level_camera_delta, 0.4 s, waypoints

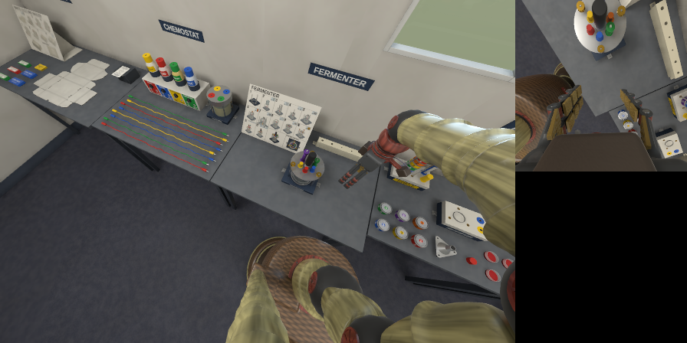R 364 610 280, 0 100 0, 77 0 64, 80. Base. Camera 1722, 0 90 44, 100 0 0

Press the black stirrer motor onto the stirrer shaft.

done
